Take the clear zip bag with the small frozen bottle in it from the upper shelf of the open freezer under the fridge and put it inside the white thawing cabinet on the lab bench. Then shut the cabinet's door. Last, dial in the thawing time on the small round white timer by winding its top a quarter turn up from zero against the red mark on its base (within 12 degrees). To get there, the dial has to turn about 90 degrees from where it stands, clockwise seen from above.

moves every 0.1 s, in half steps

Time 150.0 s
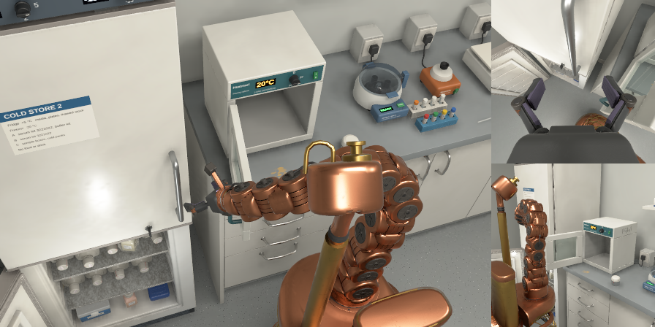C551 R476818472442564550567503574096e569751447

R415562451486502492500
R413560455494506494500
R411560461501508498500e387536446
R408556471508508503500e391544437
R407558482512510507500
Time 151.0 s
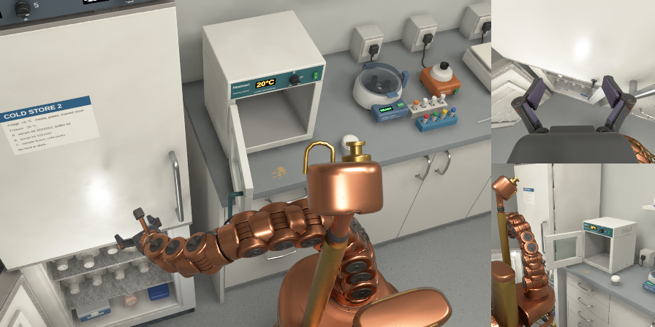C551 R427850465446549568578499563094e512780420

R418554515529500525494
R434544508526498523500
R454534506519496519500
R473520502512496515500
hold
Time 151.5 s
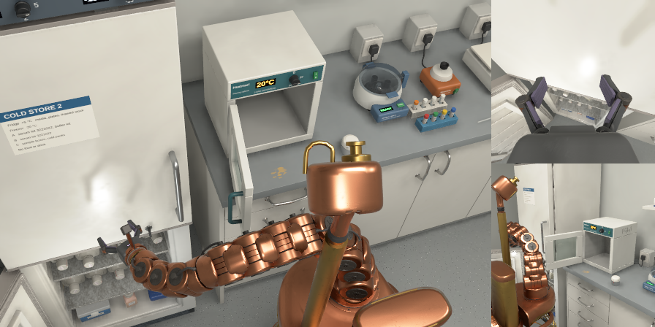C551 R413859467439528575578500563090e499804413

hold
hold
hold
hold
R500506500
R500514500
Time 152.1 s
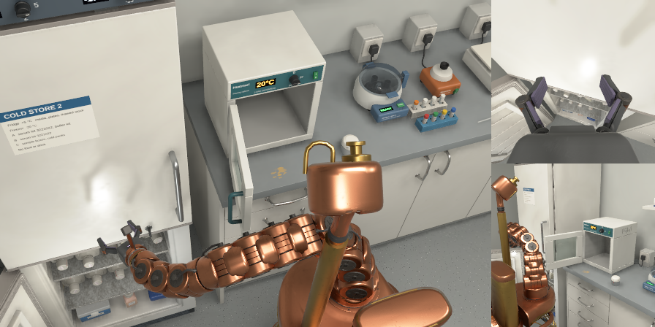C551 R414859467439527574577500563090e499805413

R500524500
R500520500
R500508500
hold
hold
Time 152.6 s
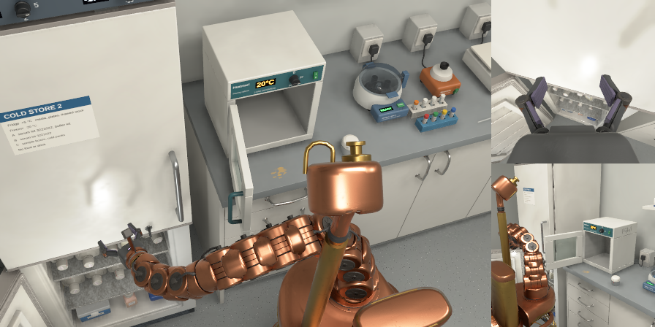C551 R413862467439527574577500564090e498808413

hold
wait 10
R500506500
R500514500
R502524501e498524499
R502534501e503538499
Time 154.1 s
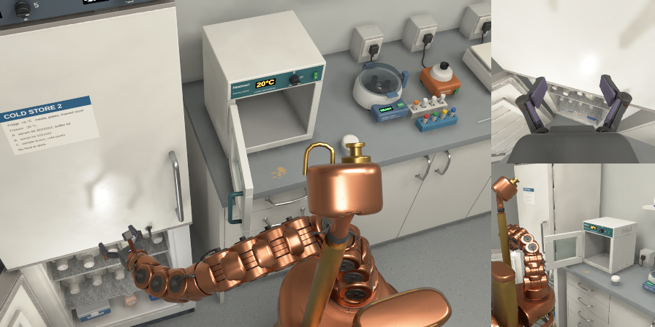C551 R414867467439527574577500563090e498810412

R500530500
hold
hold
R502498501
hold
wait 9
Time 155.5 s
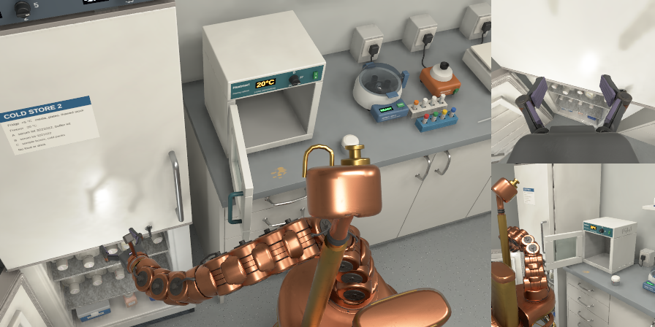C551 R413869467439527574577500564090e498814412

R496510500507504504500
R491520499515510510500
R488528497521514515500
R489530495523514517500
R489526495519510514500
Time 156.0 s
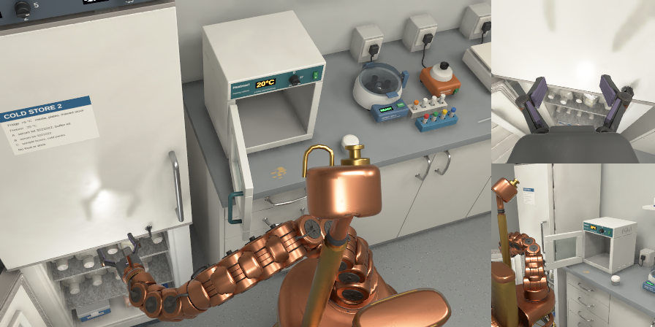C551 R411875466444510582583499556090e493828411

R494520499514508511500
R498510499510504506500
hold
hold
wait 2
R500500500
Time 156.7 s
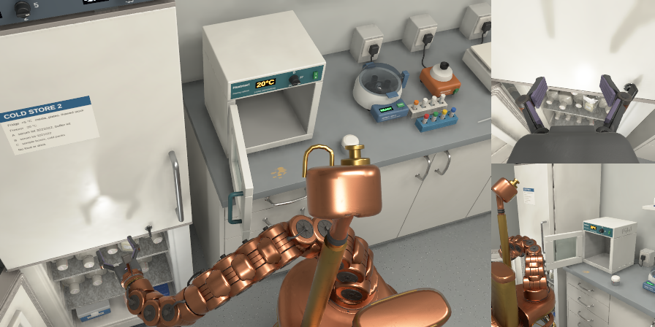C551 R410877466446503584584500554090e490836412

R500508500e498508499
R500518500e498518499
R500528500e500528500
R500536500e500536500
R500544500e499544502
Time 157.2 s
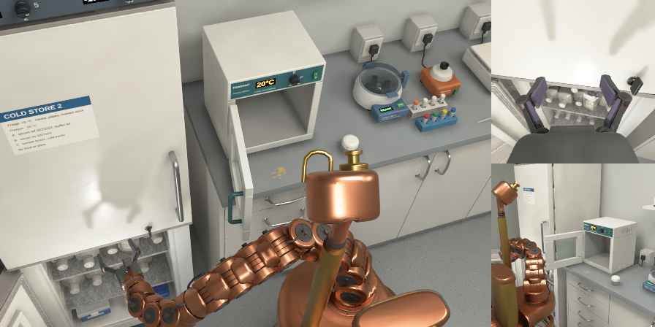C551 R410883466446503584584500554090e489842412

R500550500e499548502
R502546501e499544502
R500538500e500538500
R500536500e500538500
R500540500e500540500
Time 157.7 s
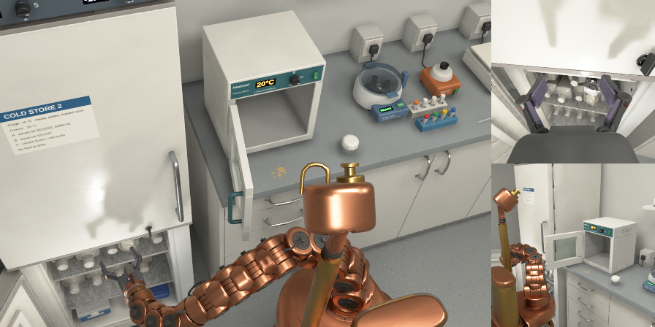C551 R410894466446503584584500554090e489853413

R502538501e500540500
R502540501e500540500
R500536500e500538500
R500538500e500540500
R500542500e500544500
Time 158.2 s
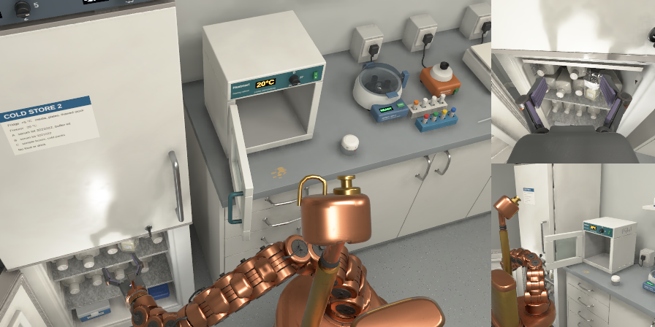C551 R410905466446503584584500554090e489864413

R500546500e500546500
R500544500e500544500
R500540500e500542500
R500544500e500544500
R502542501e500542500
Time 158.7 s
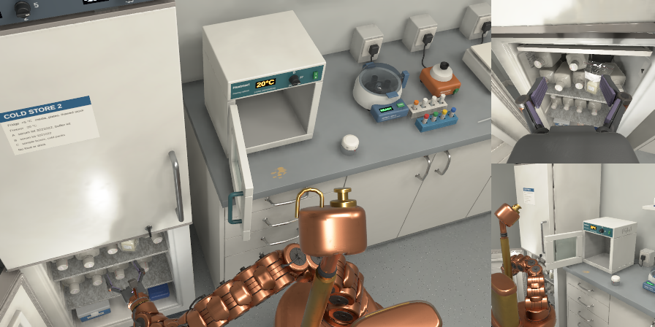C551 R410917466446503584584500554090e489876413

R503540499e500540500
R501536498e500536500
R500532500e498532499
R499534502e500534500
R500536500e500538500
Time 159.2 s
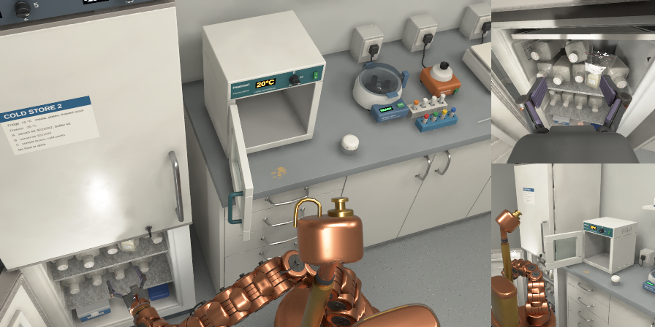C551 R410926466446503584584500554090e489885413

R500538500e500540500
R502540501e500540500
R502538501e500538500
R500530500e501532498
R500520500e502524497
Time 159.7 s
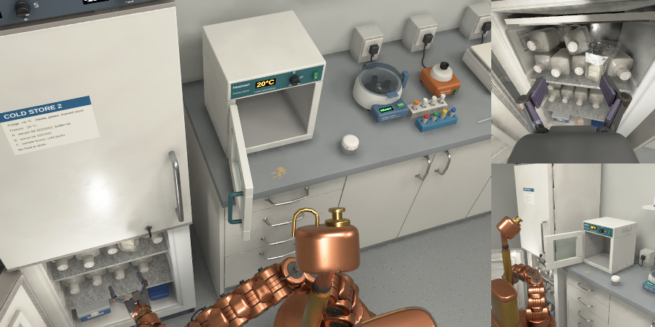C551 R410936466446503584584500554090e489895413

hold
hold
hold
hold
hold
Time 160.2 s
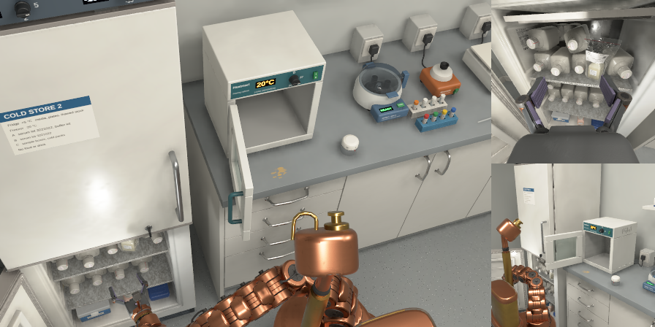C551 R410937466446503584584500554090e490897412

R518502523501498503500
R536502551502494504500
R553500573505492503500
R559500584505490503503
R555498593507490504500e528500522
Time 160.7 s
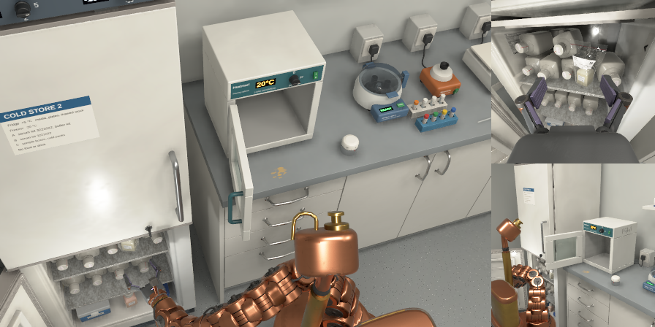C551 R421937482440498580580500560093e498896415

R543502598507490504500e506500536
R519502590506490506500e489506555
R496502582506490506500e482514571
R472500575507490507500e473514585
R463498571509490508500e468516593
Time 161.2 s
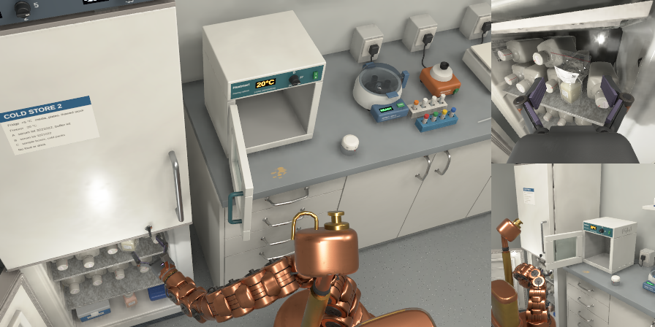C551 R422937505433490573574500567093e495898431

R459498562506490509500
R463502552506492506500
R466500543505494503500
R469498535
R470496529
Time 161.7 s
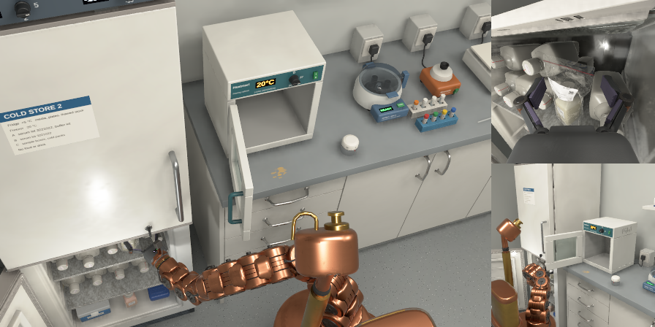C551 R413937517430485570571500571093e490902450

R472500530
R473500528
R474498524
R483498515
hold
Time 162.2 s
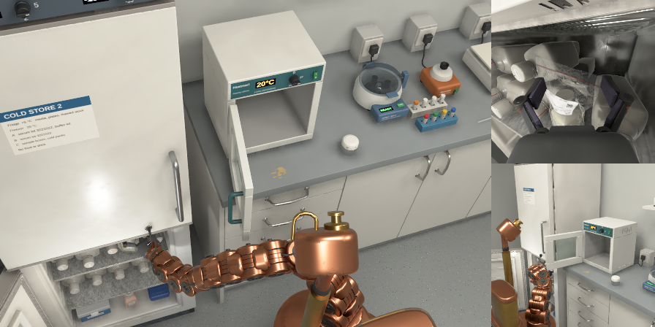C551 R407938523430485570571500571093e488904460

hold
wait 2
R500498500502500501460
R500498500500500500460
R500500500500500500460
R500500500500500500460
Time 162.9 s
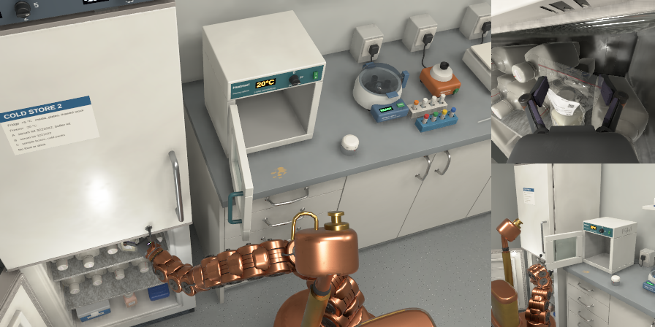C551 R407937523430485569570500571081e488904460

R499500502500500500460
R500498500499500502460
R500500500499500502490
R500500500500500500490
R500500500500500500490
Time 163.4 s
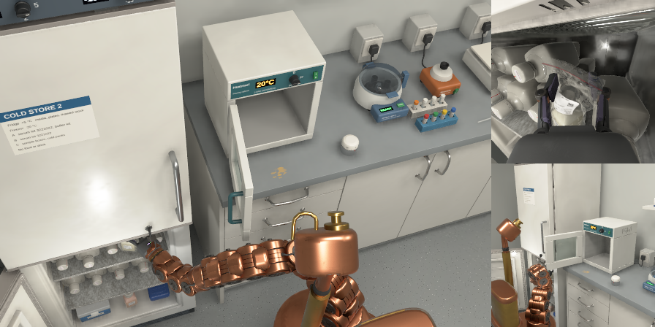C551 R407937523430485570570501571052e488904460

R500498500500500500490
R500500500500500500490
R500500500500500500490
R500500500500500500490
R502498501500500500490
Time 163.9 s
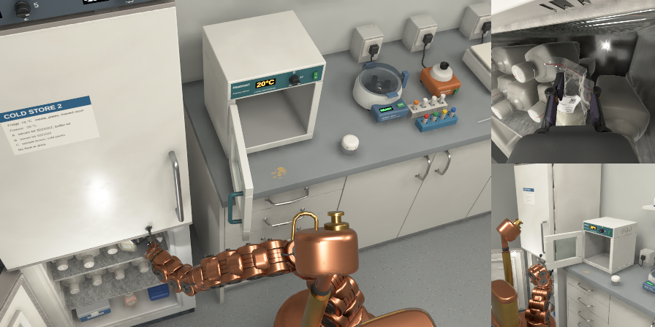C551 R407937523430485570570501571029e488904460

R502500501500500500490
R500500500500500500490
R500500500500500500490
R500498500500500500492
R500498500500500500494
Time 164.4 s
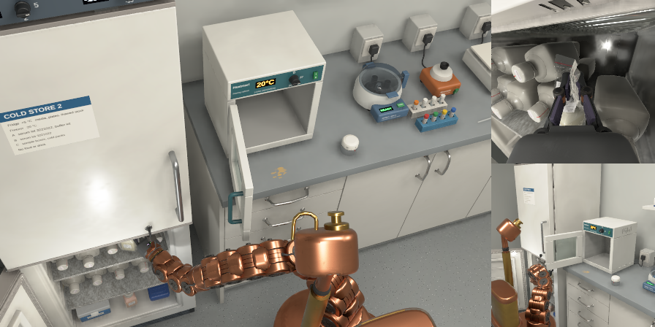C551 R407937523430485569570501571006e488904460

hold
hold
hold
hold
hold
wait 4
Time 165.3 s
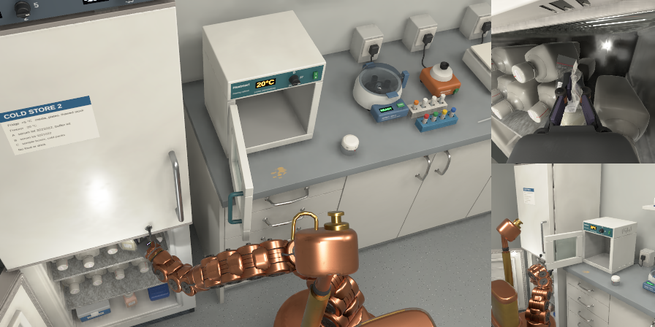C551 R407937523430485569570500571004e488904460

hold
hold
hold
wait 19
R503498499
R506490494503500502500
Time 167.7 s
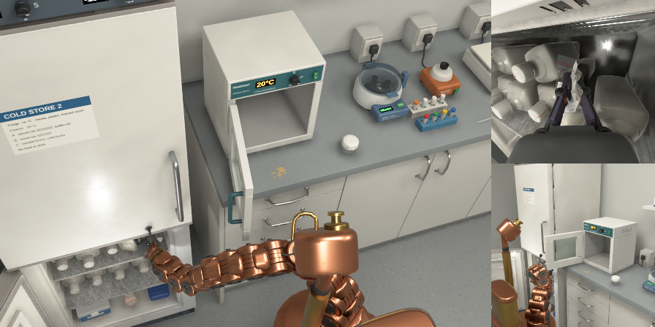C551 R407937523430484569570500571004e488904460

R511478486504500505500
R513474480504500505500
R517474477504500505500
R524480470505502503500
R531484458
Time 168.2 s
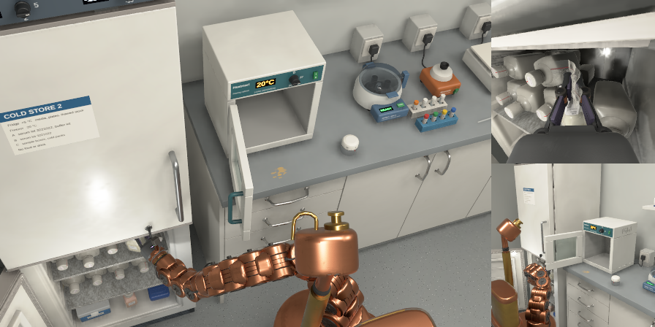C551 R412931516430479569570500571004e490901452

R531488446502504501500
R531492439499506502500
R524496428498508499500
R512496416495510497500
R499496403493512496500
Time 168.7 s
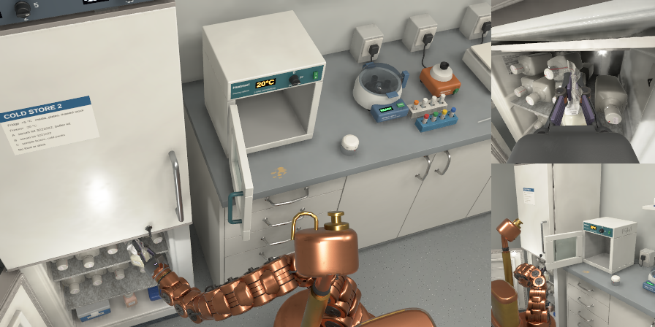C551 R418929498434481573574500567004e494898432

R490498395492512495500
R482500392493512493500
R477498394493512493500
R471498395494510494500
R466494396495508497500
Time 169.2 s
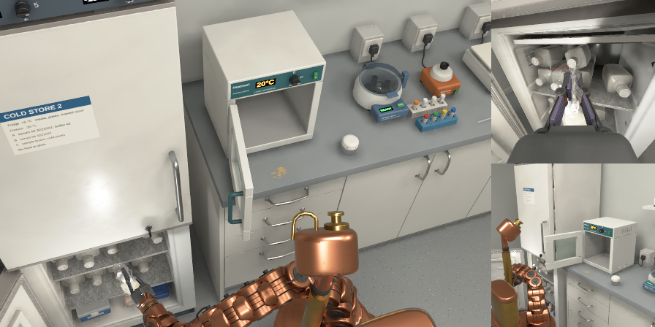C551 R412928470441489580581500559004e492894413

R466494403495506497500
R465496409495506497500
R473496426497504498500e480510464
R480496450497502498500
R489498472
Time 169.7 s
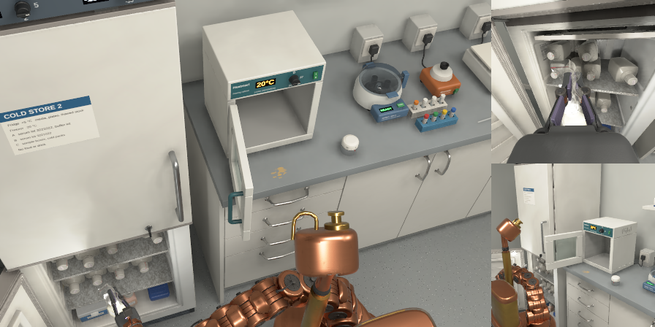C551 R404928450445495583583500555004e487896403

R496500491500500500500
hold
hold
hold
hold
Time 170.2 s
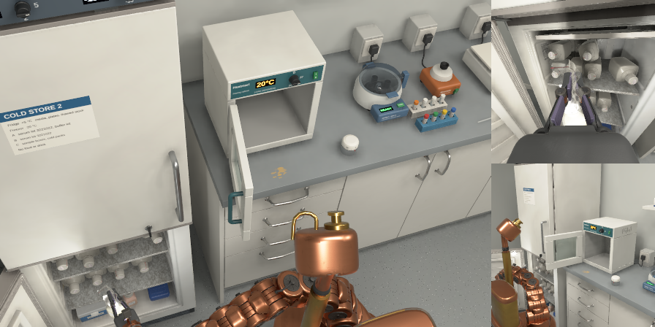C551 R404928450445494583583500555004e487896403

hold
hold
hold
hold
hold
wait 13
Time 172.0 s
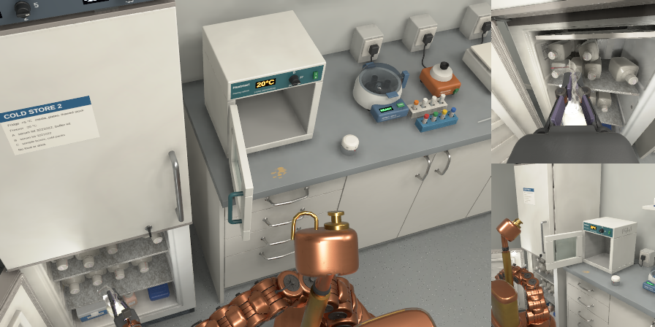C551 R404928450445494583583500555004e487896403

hold
hold
hold
hold
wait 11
R500494500
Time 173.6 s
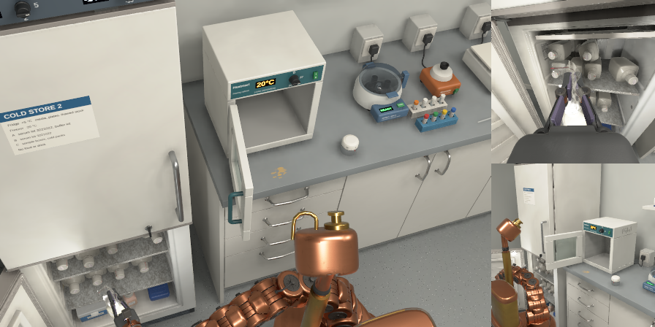C551 R404928450445494583583500555004e487896403

R500484500e500484500
R502470501e500470500
R502458501e500460500
R500450500e503454499
R500450500e503454499
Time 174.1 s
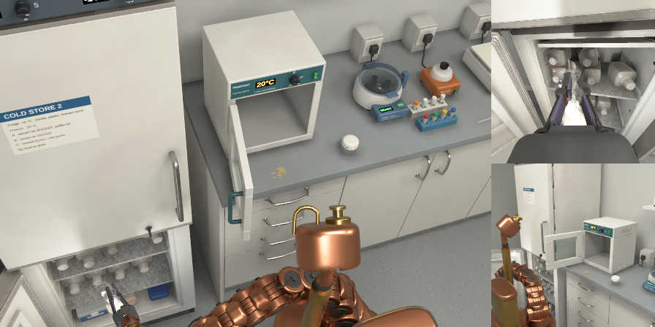C551 R404919450445494583583501555004e487888403

R502460501e500462500
R502468501e500466500
R500464500e500464500
R500462500e500462500
R500460500e500460500
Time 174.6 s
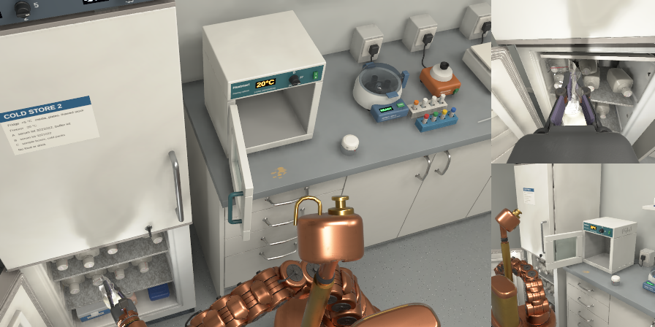C551 R404909450445494583583500555004e487878403

R500456500e500458500
R500458500e500460500
R502460501e500462500
R503466499e500466500
R502460501e499462502
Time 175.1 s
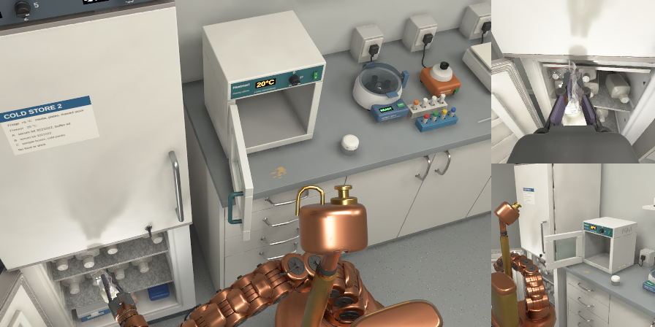C551 R404899450445494583583500555004e487868403

R500458500e500458500
R500460500e498460499
R501472498e497470501
R502486501e497484501
hold
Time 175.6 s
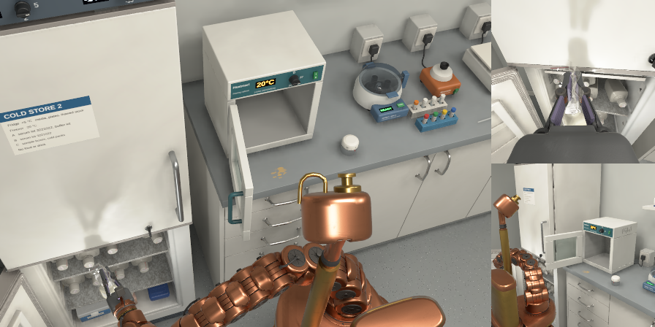C551 R404891450445495583583500555004e487859403

R500498500
hold
hold
hold
hold
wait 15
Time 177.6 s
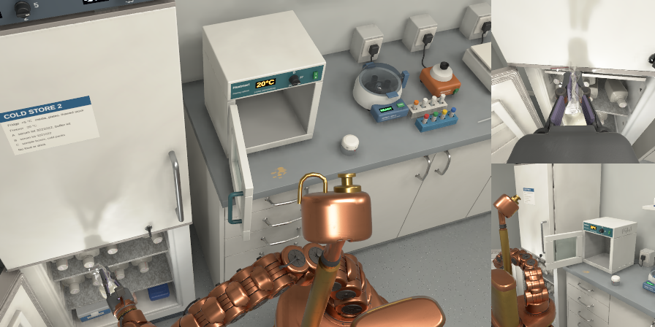C551 R404891450445494583583500555004e487859403

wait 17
R500498500
hold
Re495492492
hold
hold
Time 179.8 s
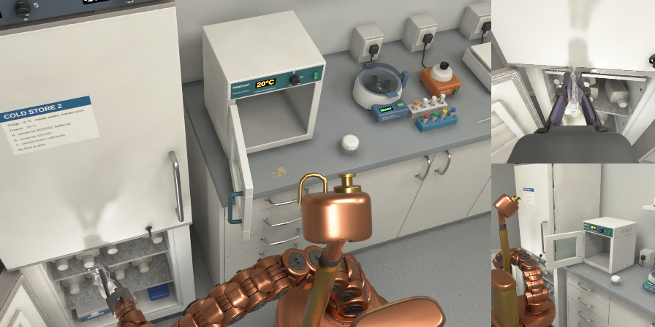C551 R404890450445494583583500555004e486858402

hold
hold
hold
hold
hold
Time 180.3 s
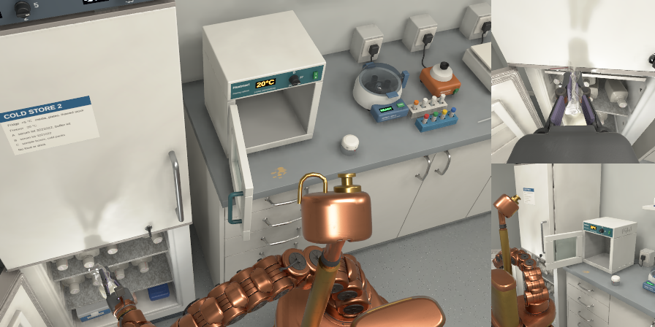C551 R404890450445494583583500555004e486858402

hold
hold
hold
hold
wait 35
R500496500
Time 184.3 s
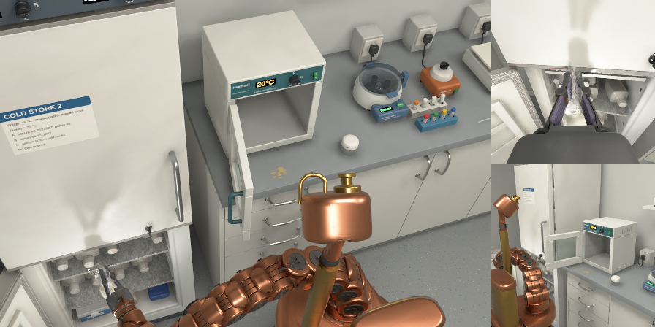C551 R404890450445494583583500555004e486858402

R499488502
R497478501
R494470501500498500500
R493462500
R492454502500496500500e503462502
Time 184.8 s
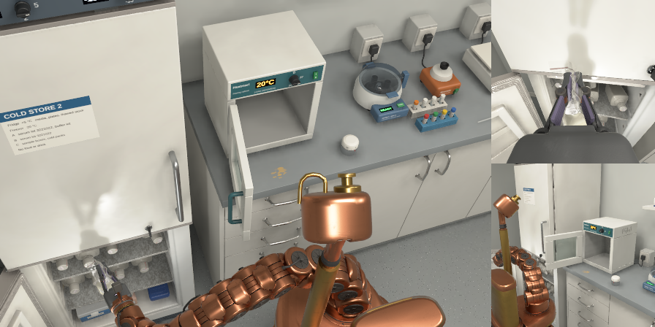C551 R402883450444494583583500556004e487854402

R490444501e506452501
R492436502500496500500
R492424502500496500500
R493420503500496500500
R494416501500494500500
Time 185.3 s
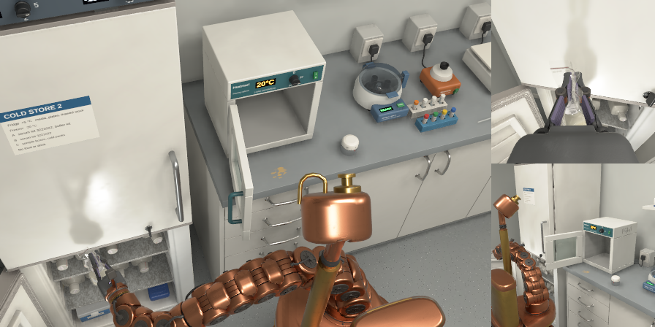C551 R400865451441495580581500559004e489841404

R496410502500492500500
R499404502499492502500
R502404504500492500500
R505400503500490500500
R508400503500488500500
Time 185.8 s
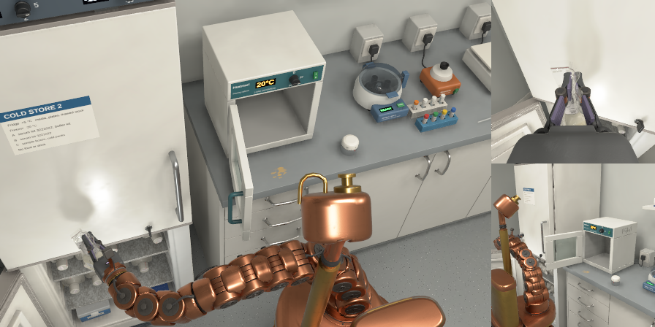C551 R400840451434495575575500566004e496824408

R511402502500488500500
R517400503500488500500
R517404503498486499500e543420536
R521402504500486500500e546420543
R525406501498484499500e552426545
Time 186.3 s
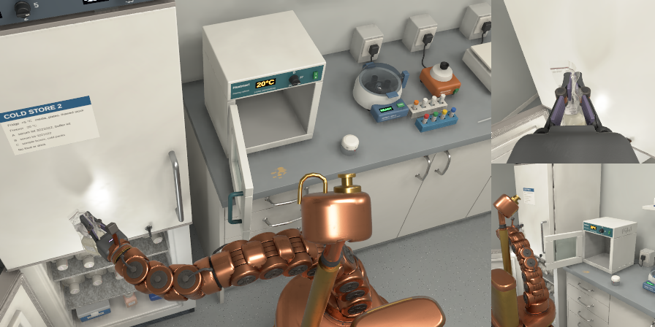C551 R404815452426496567567500574004e507805415

R527402503500484500500e554434538
R525410501500484500500e552442537
R528414504500486500500e554446538
R533418504500484500500e554450541
R531424500500484500500e553454543
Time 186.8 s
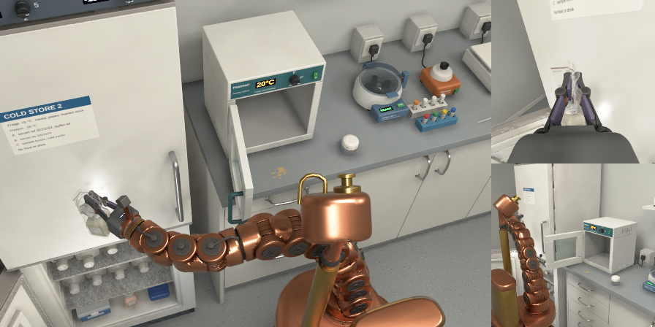C551 R412791452417496556556500583004e522789425

R533428507500484500500e551456543
R531436503500484500500e549462542
R531438503500484500500e547468541
R529442502498486499500e541472540
R528448504498488499500e538476538
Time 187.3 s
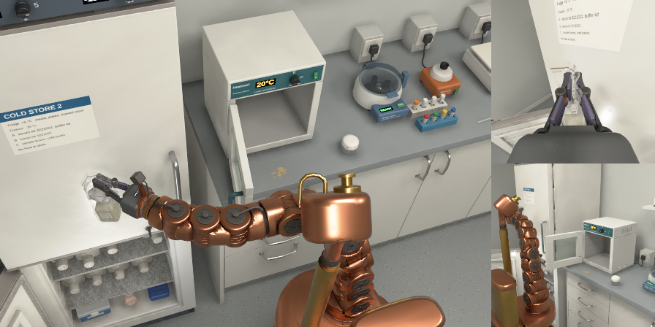C551 R420775453411497545545500589004e534780435

R529452502500488500500e537478535
R525460501502488501500e532484532
R521468501500490500500
R517472503500492500500
R515476502500492500500
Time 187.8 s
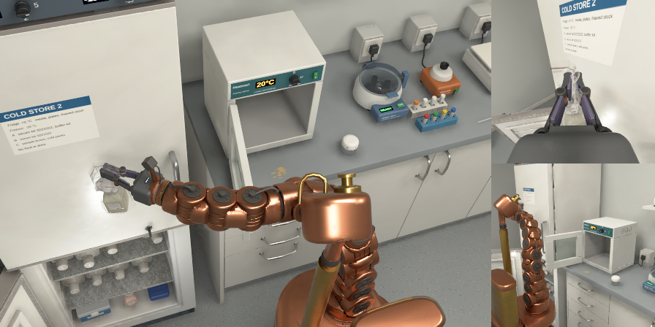C551 R425766453407497537537500593004e542775443

R512482503
R509488501500496500500
R503494499
hold
hold
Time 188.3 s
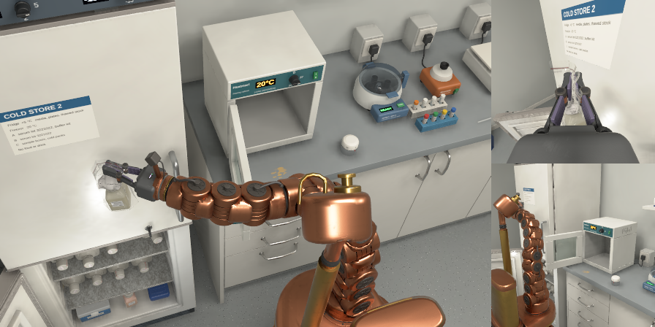C551 R427764454406497534534500594004e544774445

hold
hold
hold
hold
hold
hold
